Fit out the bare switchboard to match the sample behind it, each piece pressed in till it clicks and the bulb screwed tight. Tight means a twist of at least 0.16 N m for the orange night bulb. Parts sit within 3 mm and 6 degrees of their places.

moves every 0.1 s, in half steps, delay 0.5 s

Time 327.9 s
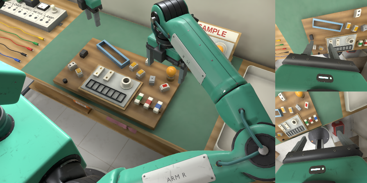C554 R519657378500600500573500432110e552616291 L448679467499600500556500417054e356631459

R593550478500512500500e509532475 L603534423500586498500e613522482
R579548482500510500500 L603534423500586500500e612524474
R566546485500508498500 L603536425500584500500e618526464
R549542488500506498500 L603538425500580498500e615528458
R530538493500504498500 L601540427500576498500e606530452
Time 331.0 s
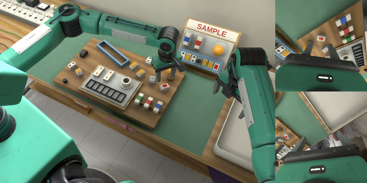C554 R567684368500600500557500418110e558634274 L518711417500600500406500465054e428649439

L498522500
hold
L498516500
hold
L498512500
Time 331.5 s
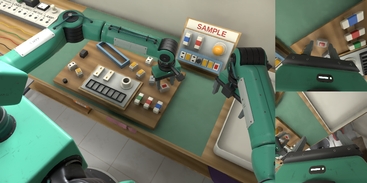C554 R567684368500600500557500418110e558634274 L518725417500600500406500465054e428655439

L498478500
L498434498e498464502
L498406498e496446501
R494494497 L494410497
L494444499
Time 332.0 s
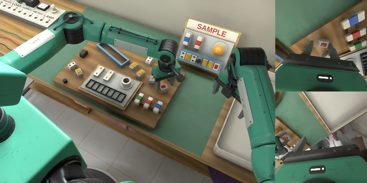C554 R566684368500600500557500418110e558634274 L518725417499600500406499465054e429656439

hold
hold
hold
hold
hold
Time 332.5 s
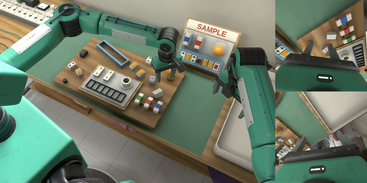C554 R566684368500600500557500418110e558634274 L518708417500600500406500465054e427646439

hold
L498496498
hold
hold
hold
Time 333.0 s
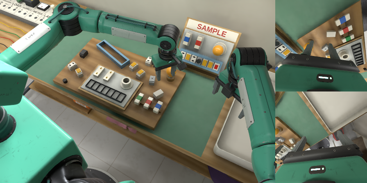C554 R567684368500600500557500418110e558634274 L518708417500600500406500465054e427646439

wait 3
L494484501
L487470506500498500500
L465470524500492500500
L440482542500484500500
L425492554500478500500e431490544
L428496552500474500500
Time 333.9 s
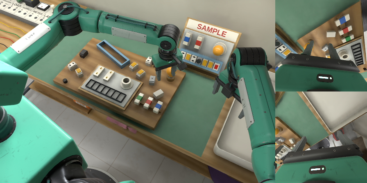C554 R567684368500600500557500418110e558634274 L518707417500600500406500465054e427645439

L437502544500476500500
L447510535500478500500
L454518530500480500500
L460524529500482500500
L467532525500484500500
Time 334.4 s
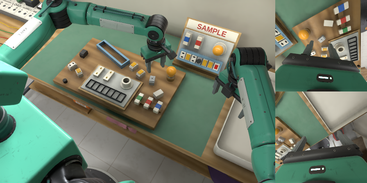C554 R566684368500600500557500418110e558634274 L504703427500600500413500451054e413642448

L474540518500486500500e482516509
L482546511500490500500
L489542506500492500500
L493526503
L498508500500498500500
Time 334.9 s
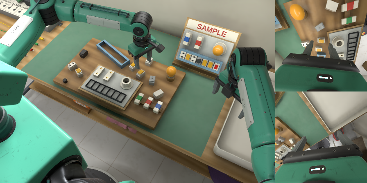C554 R567684368500600500557500418110e558634274 L493708435500600501423501437054e402645454

hold
hold
hold
hold
hold
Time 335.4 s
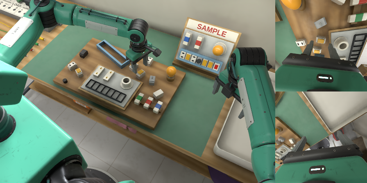C554 R567684368500600500557500418110e558634274 L491717437500600501427500432054e400649455

L498520502
L498542502500498500500
L496550501
L498538502
L498520500
hold
L496498499
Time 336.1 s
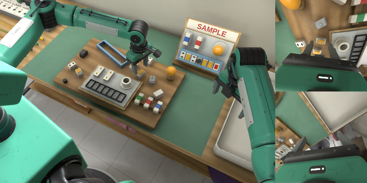C554 R567684368500600500557500418110e558634274 L491721437500600500427500432054e401651455

hold
hold
hold
L498498500500500500460
L498498500500500500460
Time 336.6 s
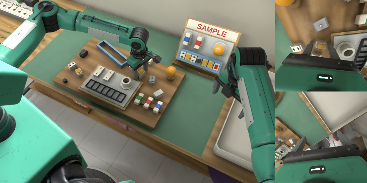C554 R567684368500600500557500418110e558634274 L491726437500600501427500431054e401654455

L498498500500500500460
L498498500500500500490
L496486497500498500490
L493464495500496500490e498476500
L489448492500496498500
L484448485500494498500
L479454480500492500500
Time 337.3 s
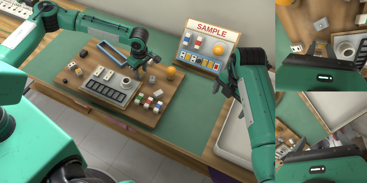C554 R567684368500600500557500418110e558634274 L491727437499600501427500431039e401655455

L474464473498492502500
L468472466498490500500
L461480458500488500500
L450486448500486500500
L440492436500482500500e474488508
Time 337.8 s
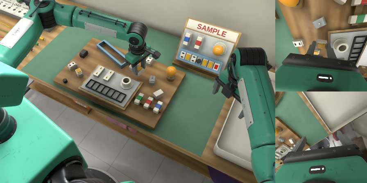C554 R567684368500600500557500418110e558635274 L489717435500600501430501428039e398648456

L435498431500482500500e477488506
L439502434500484502500
L446512441498486502500
L456516453498488502500
L466524465498492500500
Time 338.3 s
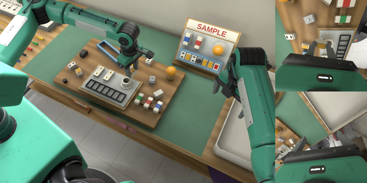C554 R567684368500600500557500418110e558634274 L479711424500600501439501421039e392645458

L476530477500496500500
L484526485500498500500
L493514493500498500500
hold
L498498500
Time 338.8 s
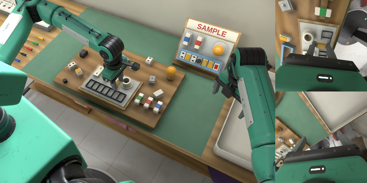C554 R567684368500600500557500418110e558634274 L466714409500600501450500414039e388646459

hold
hold
hold
hold
hold
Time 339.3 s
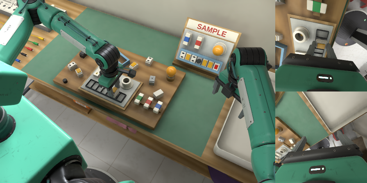C554 R567684368500600500557500418110e558634274 L463718407500600500451500413039e388648459

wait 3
L500502500500500502500
L500506500
L500512500
L498516500
hold
L498506500
hold
hold
L498514500e504502499
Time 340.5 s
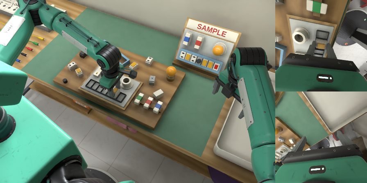C554 R567684368500600500557500418110e558634274 L464720407498600500451500413039e389649459

L498524500
L498522500
hold
L498504500
L498498500
L498496500
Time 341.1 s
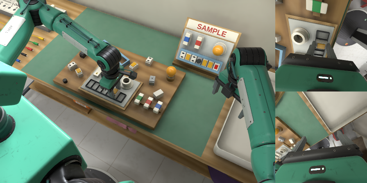C554 R566684368500600500557500418110e558634274 L464722407499600501451500413039e390649459

hold
hold
L496496499500500500515
hold
hold
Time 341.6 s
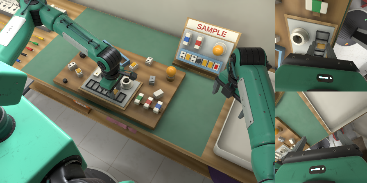C554 R567684368500600500557500418110e558634274 L464722407499600500451500413039e390649459

hold
L498488500
L498466500
L505458517500502500500
L518470546500504500500
L534486579500512500500
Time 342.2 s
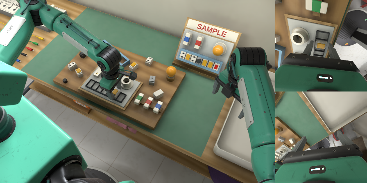C554 R567684368500600500557500418110e558634274 L464722407499600500451500413054e389649459

L547494610500520498500e496504501
L553498621500524498500e502506500
L550500619500526498500e511506498
L543504601500524498500
L534508581500518498500
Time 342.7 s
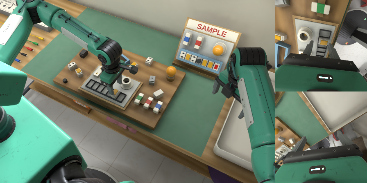C554 R566684368500600500557500418110e558634274 L467715413498600500449500414054e388646459

L524514557502510498500
L516524537502506498500
L509524520502504498500
L503512509
hold
